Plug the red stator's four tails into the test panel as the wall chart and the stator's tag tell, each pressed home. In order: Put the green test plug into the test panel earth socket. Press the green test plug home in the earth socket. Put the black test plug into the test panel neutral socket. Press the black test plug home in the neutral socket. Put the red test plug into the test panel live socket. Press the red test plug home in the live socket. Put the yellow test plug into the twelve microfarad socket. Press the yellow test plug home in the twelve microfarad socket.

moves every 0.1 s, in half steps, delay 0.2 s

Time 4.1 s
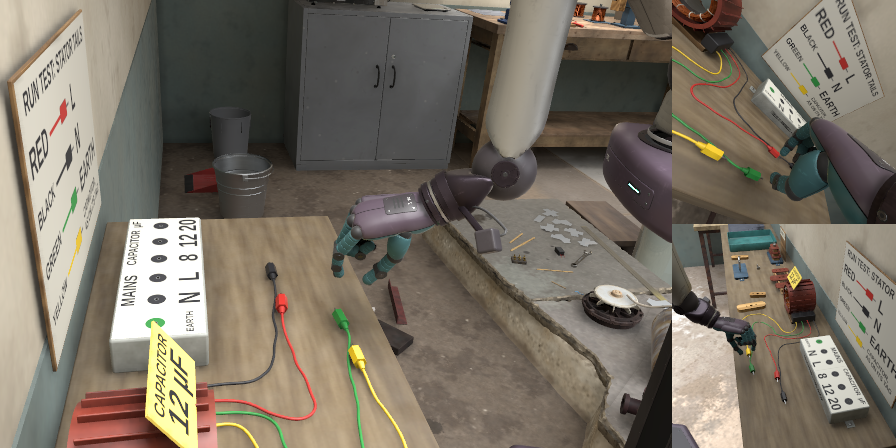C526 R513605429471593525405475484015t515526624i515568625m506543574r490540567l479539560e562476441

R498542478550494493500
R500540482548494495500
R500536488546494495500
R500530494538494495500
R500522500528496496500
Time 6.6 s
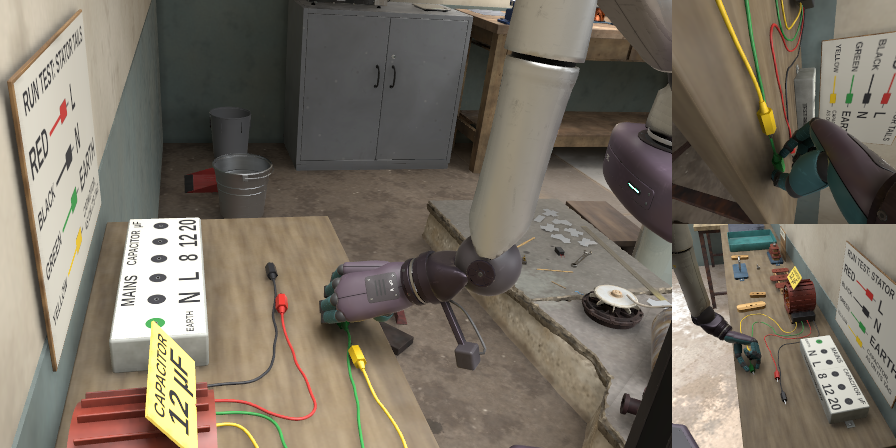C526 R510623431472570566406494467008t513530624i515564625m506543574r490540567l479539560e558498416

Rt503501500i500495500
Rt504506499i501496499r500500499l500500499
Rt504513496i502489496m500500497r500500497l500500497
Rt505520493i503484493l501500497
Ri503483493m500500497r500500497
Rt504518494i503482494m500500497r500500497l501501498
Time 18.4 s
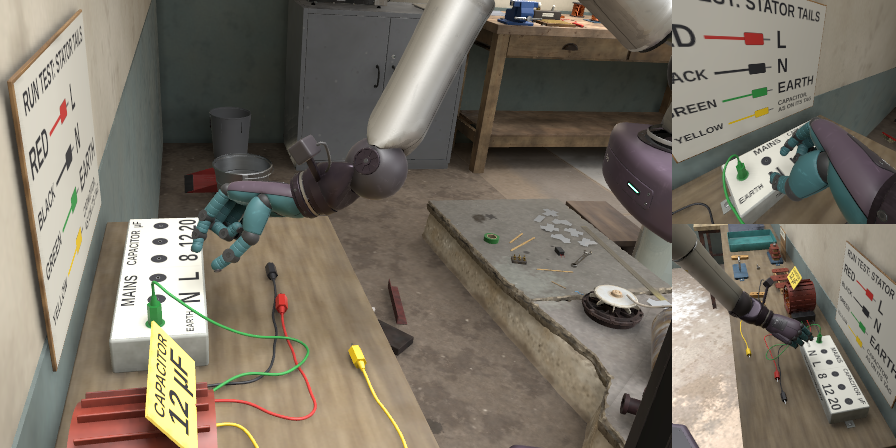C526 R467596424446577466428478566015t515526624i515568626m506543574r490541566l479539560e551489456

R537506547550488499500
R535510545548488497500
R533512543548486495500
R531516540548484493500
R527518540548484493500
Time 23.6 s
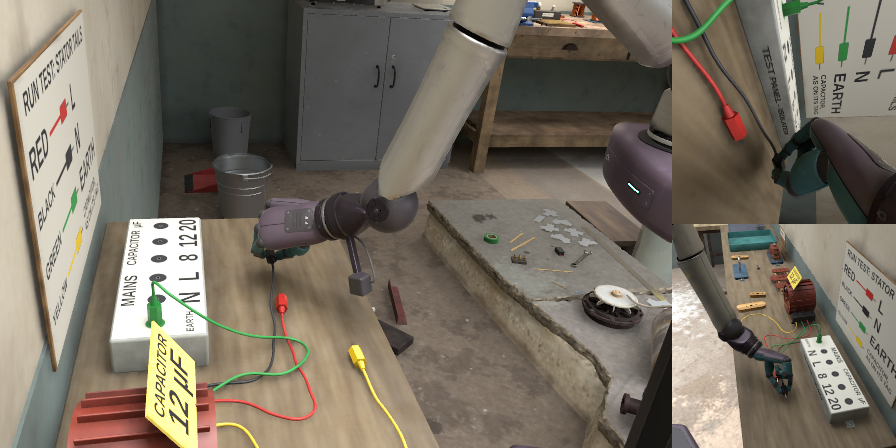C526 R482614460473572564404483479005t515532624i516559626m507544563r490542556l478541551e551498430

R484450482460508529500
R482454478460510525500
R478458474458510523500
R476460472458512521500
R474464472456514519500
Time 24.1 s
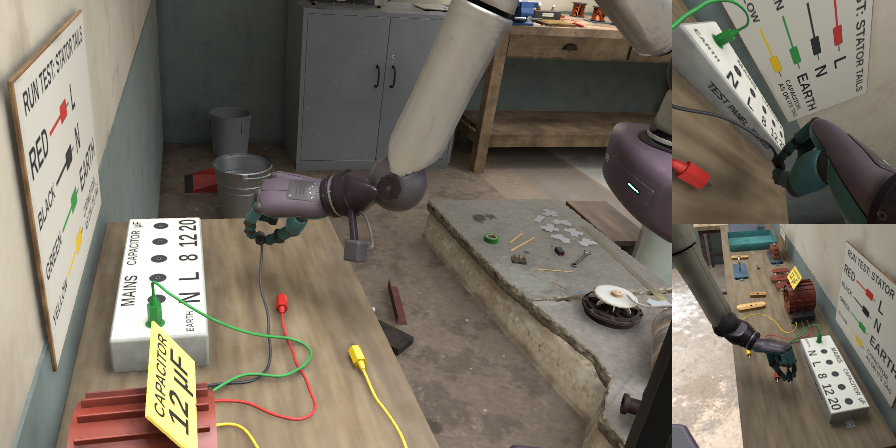C526 R477604455460581543409458495005t514532624i516559626m507545563r490543556l478542551e553489440

R474468470456516517500
R473470468456516515500
R471474466456518513500
R469476464456518513500
R469480464456518511500
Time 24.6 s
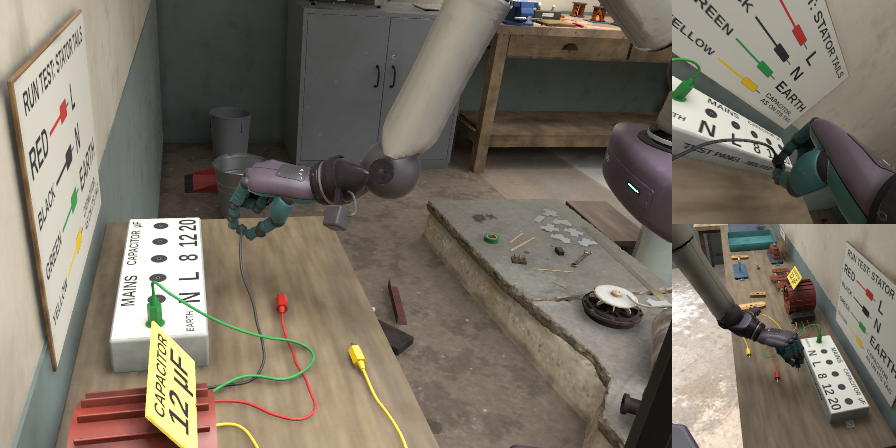C526 R472598448454586524415450516005t514532624i516559626m507545563r490543556l478542551e554487445

R469482466456518511500
R469486464454518511500
R469490464454518509500
R467492463454518509500
R467496463454516507500t499509498
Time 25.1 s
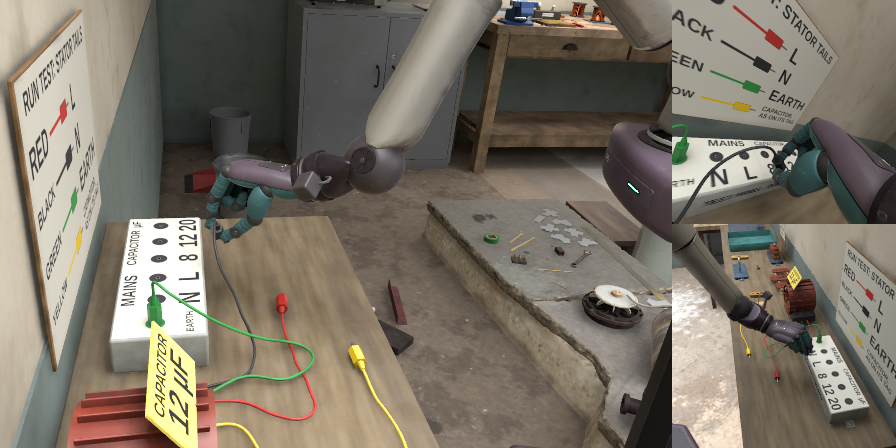C526 R465595439449586502423453542005t514532624i516559626m507545563r490543556l478542551e553487448

R467500461454514505500
R467504463452514503500
R467508465452512499500
R467512465452512497500
R468518470454510495500
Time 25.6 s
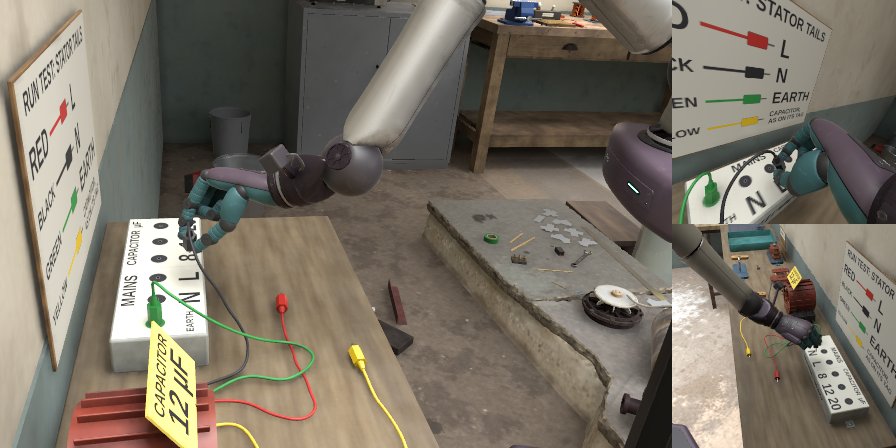C526 R457595429445581478431470566005t512532624i516559626m507545563r490543556l478542551e550492452

R470520474456508493500
R476522480462506493500
R482518486468504494500t502510497i502490496
R488518490478502494500t502509497i502491497
R490514492
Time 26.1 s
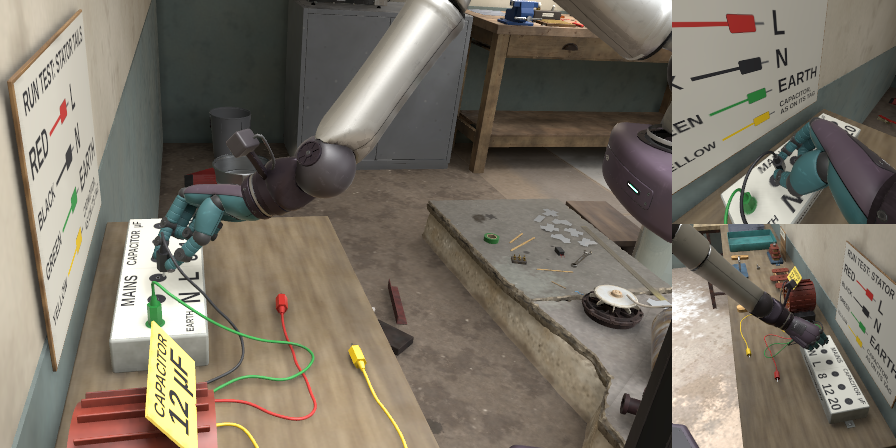C526 R451599424446575460434492575005t512532624i516559626m507545563r490543556l478542551e547497456

R494510496494500498500
hold
hold
hold
R504506502
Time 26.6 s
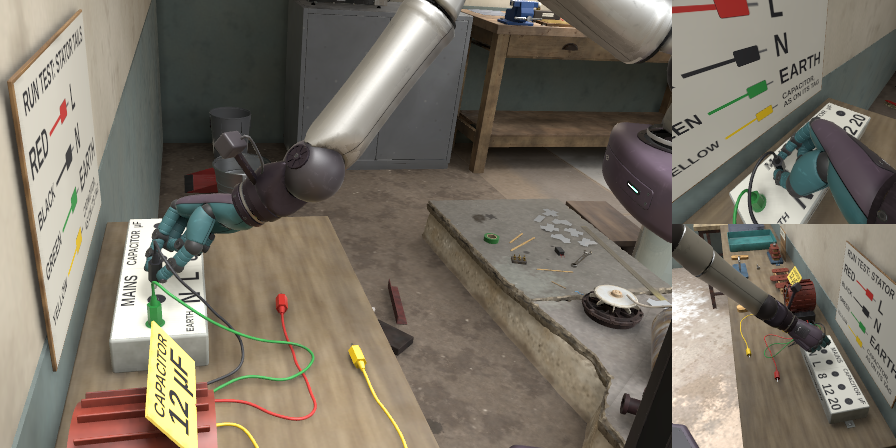C526 R449601422448573455434500575005t512532624i517559626m507545563r490543556l478542551e546501458

R504516502
R504520502
R502520502
R502518504
R502514504
R502510504t503509498i501492498
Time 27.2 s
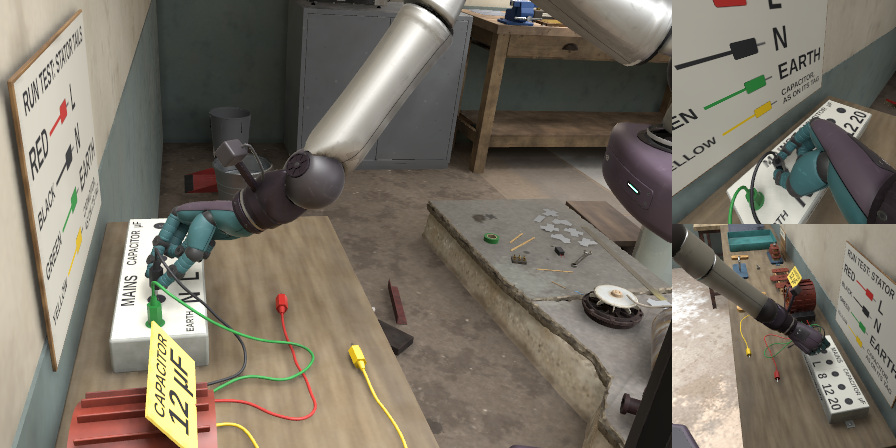C526 R450604422448573455434500575005t512532624i517559626m507545563r490543556l478542551e545503458

hold
hold
hold
R502504500
R502510502t501510497i501490496
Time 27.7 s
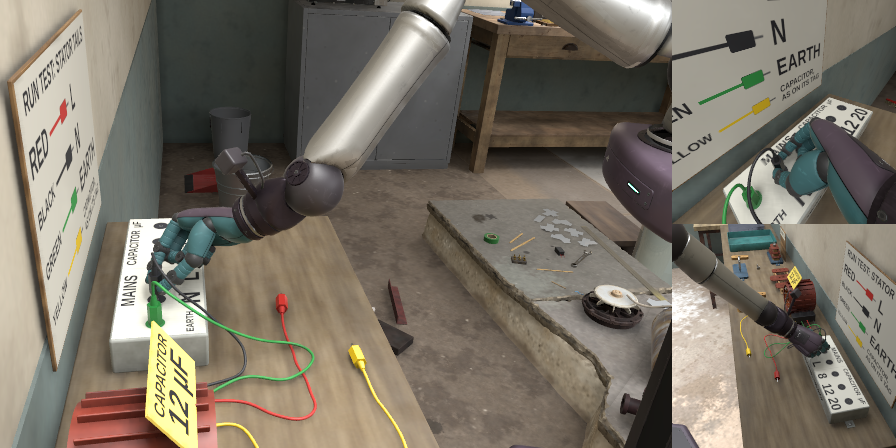C526 R450606422448573455434500575004t514532624i517559626m507545563r490543556l478542551e544505458

R502512502t501511497i501489496
R504514502t501514496i502487495
Rt500516495i502485495
Rt500519493i502483493
Rt500521492i502481492
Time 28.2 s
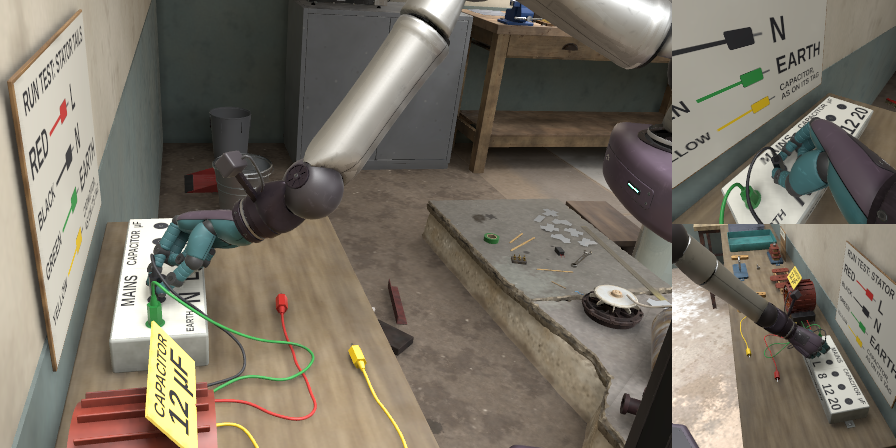C526 R450608422448573455434500575004t515532624i517558625m507545563r490543556l478542551e544506458

Rt501522492i504479491
hold
hold
R502502498t500511496i502489496
R502498498t500501500i499500500
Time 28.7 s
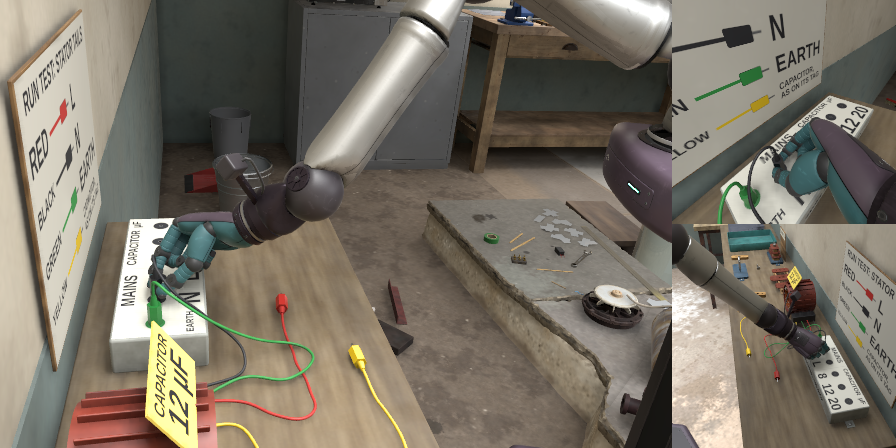C526 R450608422448572455434499575003t515533624i516558625m507545563r490543556l478542551e544506458

R502496498t500498500i500502500
R502494498t500496500i499504500
R502484500
R502474502
R502468502t501500500i500502500m500500502r500499502l500499501
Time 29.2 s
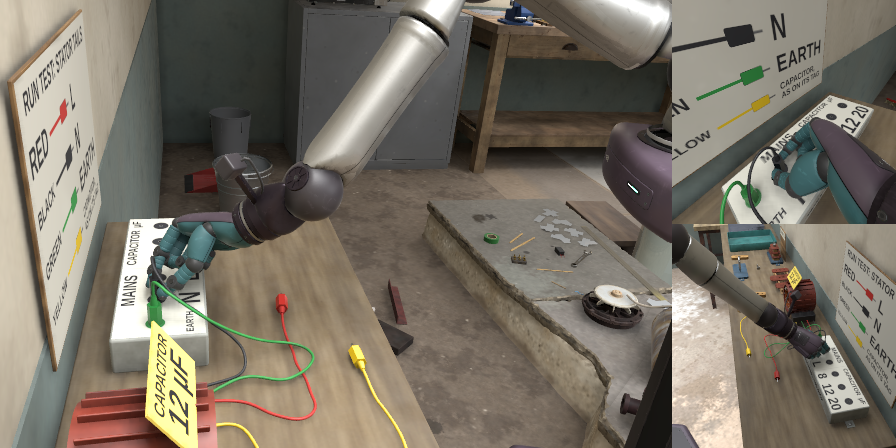C526 R450608422448573455434500575008t515530624i515561625m507545563r490543556l478542551e544506458

R502470502t500505500i500495500m500499511r500497510l501497509
R502478502i501495500
R502484502t500504500i501494500
Rt500504500i501494500
R502496502i500495500
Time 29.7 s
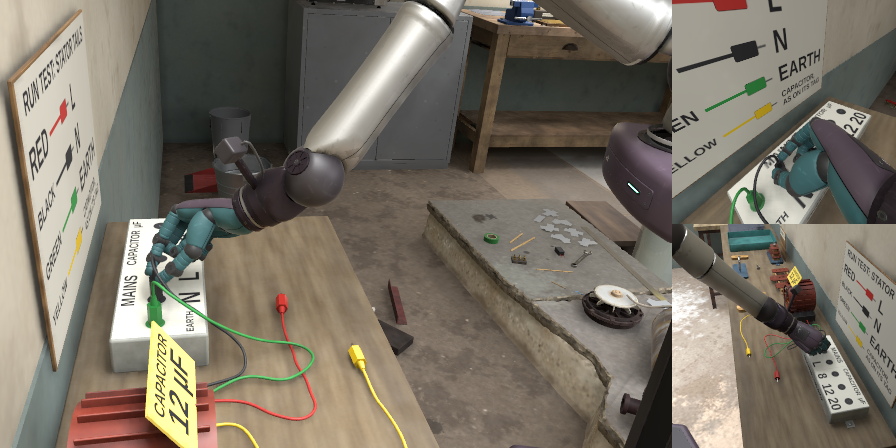C526 R449603422448573455434500575002t515533624i516558626m507544573r490540565l479539560e546502458

R502500502t500504500i501494499
R502504502t500501500i500496499
R502508500t500507498i501492497m500500499r500500499l500501498
R504512500t501512496i502487495m500500497r500500497l501500497
R506516498t501514495i503486495l501500497
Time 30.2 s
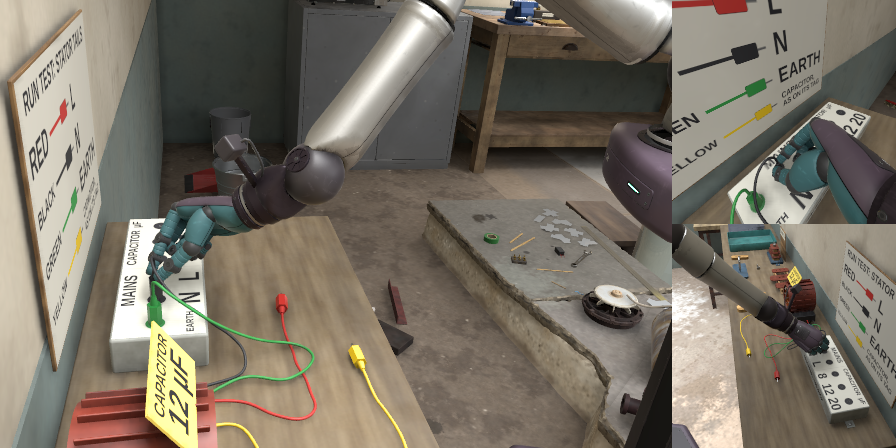C526 R449602422448573455434500575000t515535625i516554626m507544574r490540566l479539560e546502458

R508522498t501515495i503486495m500500497r500500497l501500497
R510526498m500500497r500500497
R508528498t499513496i501485494m500500497l500500498
R508530498m500500497r500500497l500500498e492524504
hold
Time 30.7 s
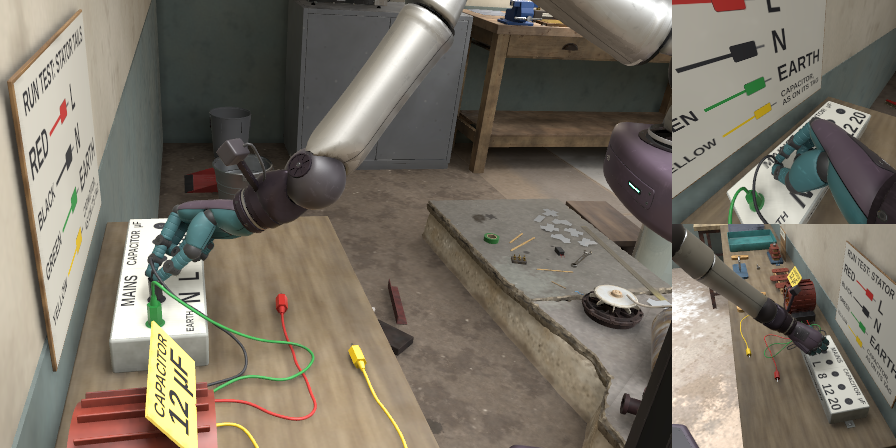C526 R450604422447572455434499575000t518536624i519553626m507544568r490540561l479539555e545503458

R504514498t499513495m500500497r500501497l500501498
R502506498
R502504498m500500497l500501498
Rm500501498r499501499
hold
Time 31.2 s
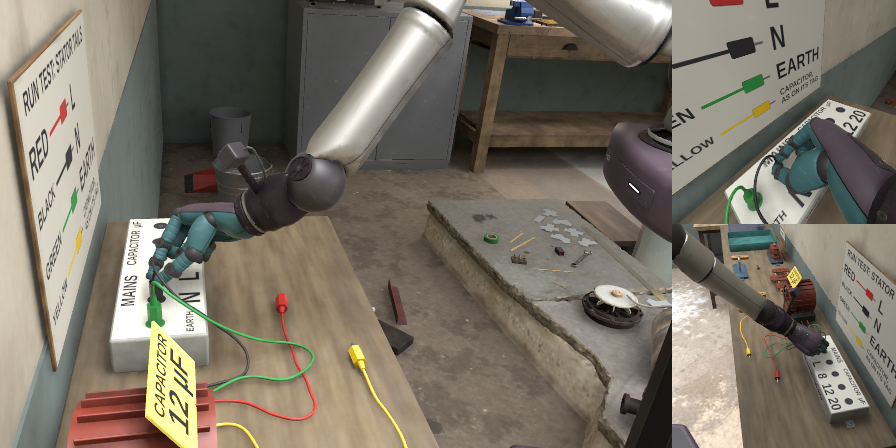C526 R450605422447572455434499575000t517536624i519553626m507544564r490541557l479540552e545504459

hold
R502498498t500507498i500492497
R502492498t501500500i500499500m500499500r501500500
R508488504t500498500i500502500
R516482512t500496500i500504500
R530476522t499489500i499513499m500500503r500499502l500500502
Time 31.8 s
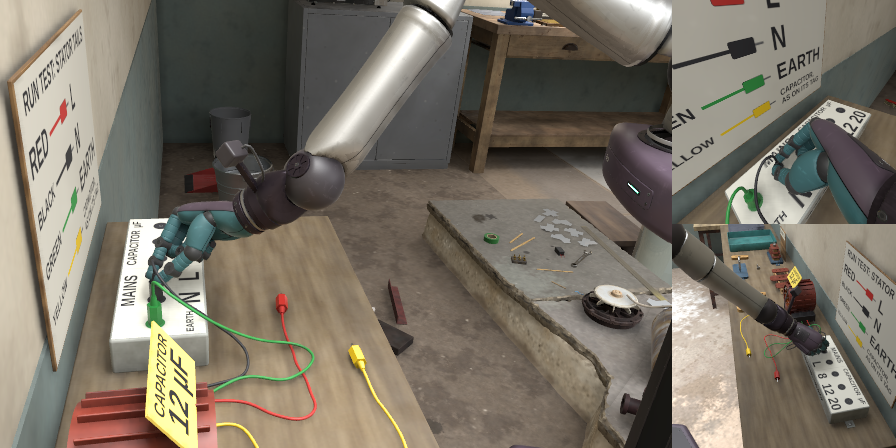C526 R450604422448573455434500575000t517535624i519555627m507544563r490541557l478541552e545503459

R539472533t499491500i498514499m500500506r499500504l500499502
R545470537506500502500t499495500i497509499m500500506r499499503l500499505
R547470535514500504500m500500506r500499506l500499503
R550472527526498506500m500500505
R552474521534498509500t499500500r500500504l501500502
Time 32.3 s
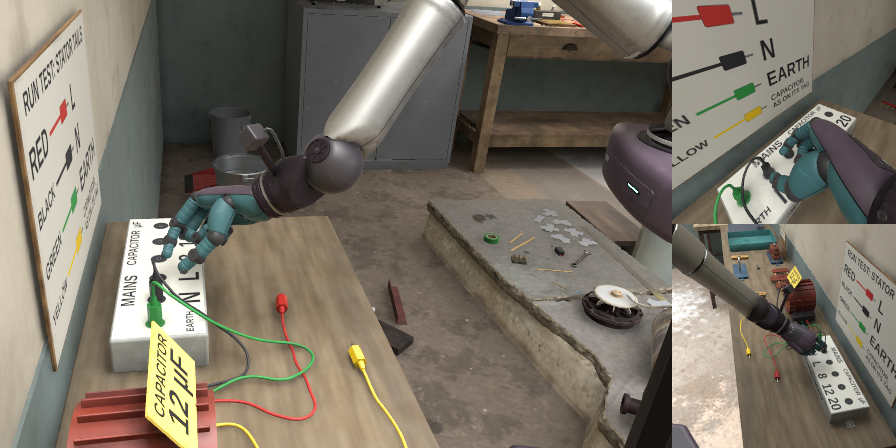C526 R456599427448573456434498575015t516526624i516568625m507544569r490540561l478539555e548497462

R554480515542496509500i499499500
R554484511546494507500m500500501
R554492505548492503500r500500501l500500502
R554496503548492501500
R552502499548490497500
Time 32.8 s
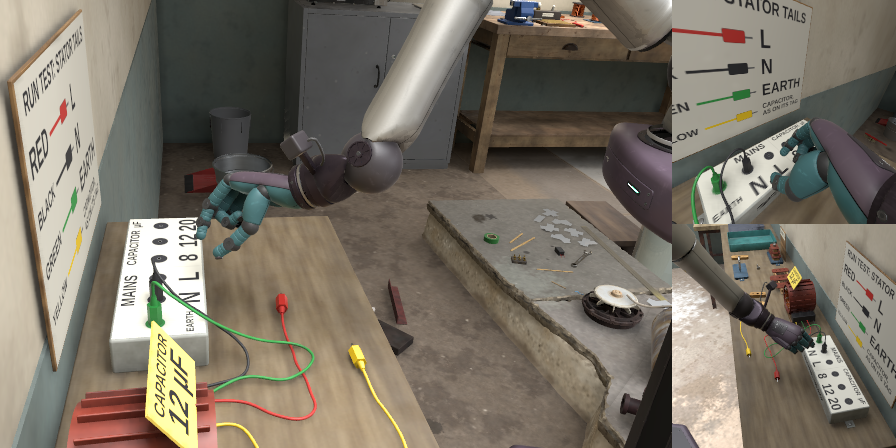C526 R466596431445579474433476570015t515526624i515568625m507543574r490540566l479539558e551489458

R550506497548490495500
R548512495548488493500
R546514495546486491500
R542518493546486489500
R540520493546484489500
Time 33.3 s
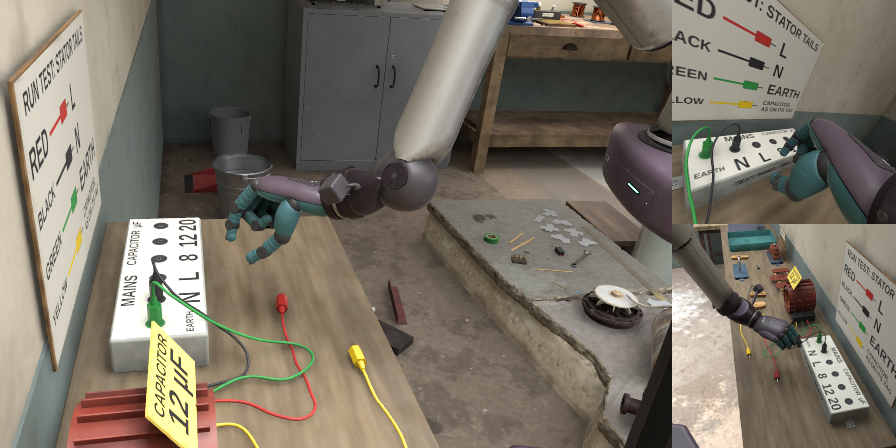C526 R476597432448585499427456553015t515526624i515568625m507543574r490540566l479539559e553487447

R536524493544484487500
R532526493544484487500
R528526492544486485500e499518462
R526528494544486483500
R522528494544486481500
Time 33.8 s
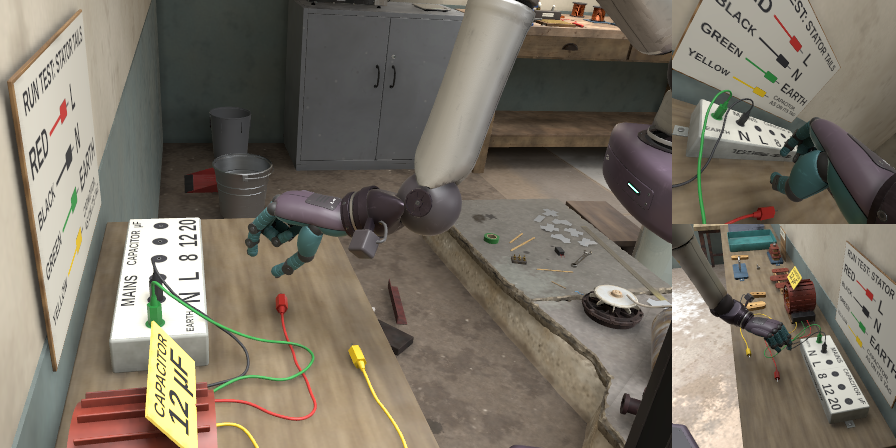C526 R484602431455586523418450526015t515526624i515568625m507543574r490540566l479539559e554489436

R520530494542486479500
R516530496542488479500
R514530498540490477500
R510530498540492475500
R508528500538492471500
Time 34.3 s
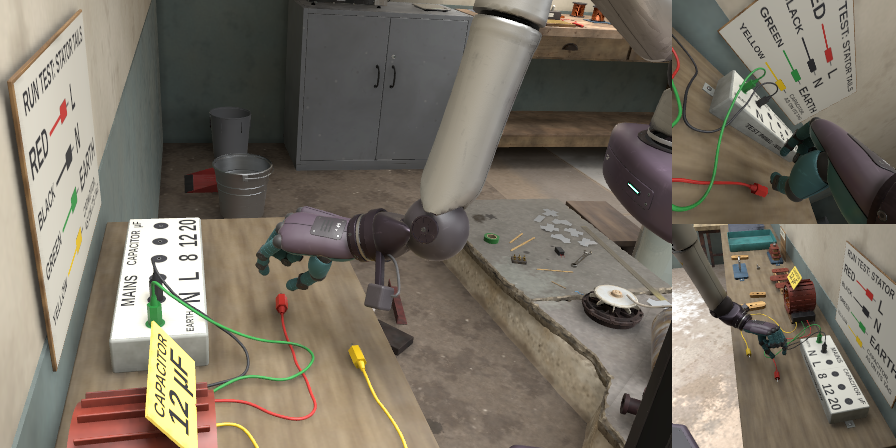C526 R488609430464582545409458504015t515526624i515568625m507543574r490540566l479539559e554494429

R506528500536494469500
R502526502535494467500
R502524502531496466500
R500520502527498466500
R500514500518498472500
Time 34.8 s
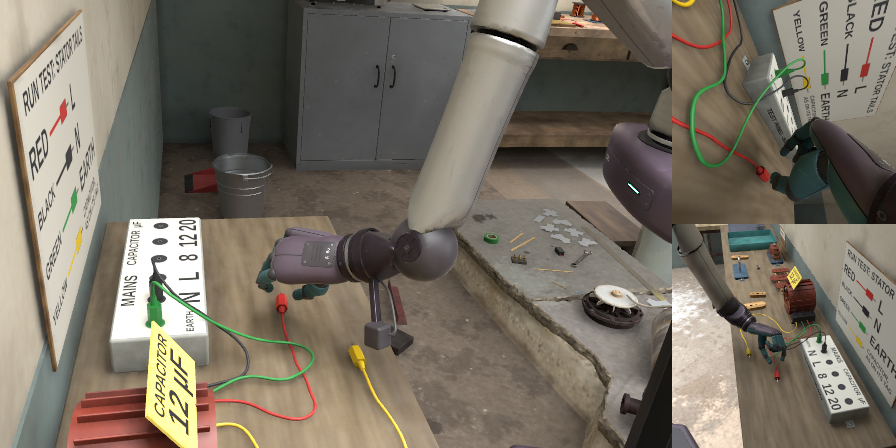C526 R489614431477574563403477492015t515526624i515568625m507543574r490540566l479539559e554497425

R500510502512500480500
R502506502508500488500
R502502502
hold
hold
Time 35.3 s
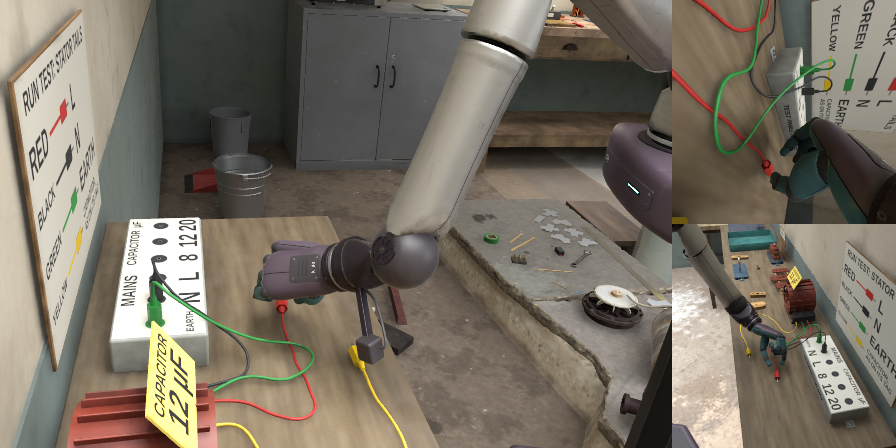C526 R490617432488569571401494490015t515526624i515568625m507543574r490540566l479539559e553500424

hold
R498510518500498500500
R495522534500494500500
R495532542
R497534536t500504500i500496500
R500528526
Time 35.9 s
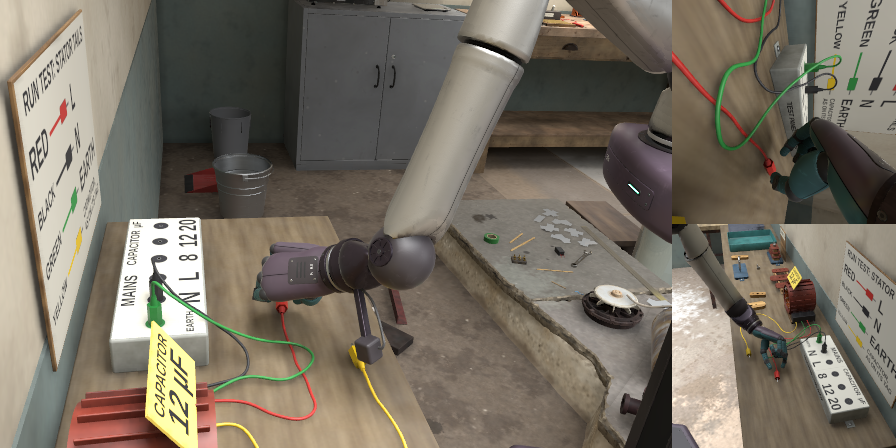C526 R489619435487569572401494488015t515526624i515568625m507543574r490540566l479539559e551502425

R500522516i500495500
Rt500503500i500495500
Rt501503500i501495500
R502504504i500495500
Rt503504501i501494500
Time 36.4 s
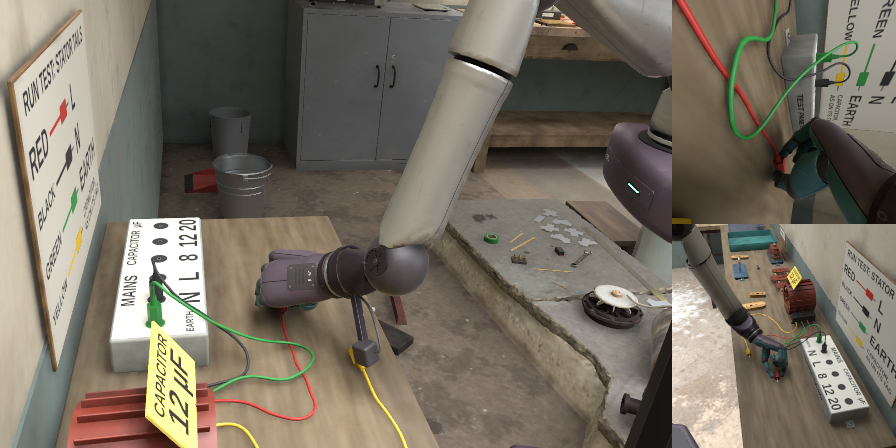C526 R488623438487569572401494487007t513530624i515562626m507543574r490540566l479539559e550505426

Rt503500501i501495500
R504504504498500500500t503507498i501492497r500500499
Rt504514495i503486494m500500497r500500497l500500498
R504506504t504519493i503481492l501500497
Rm500500497r500500497
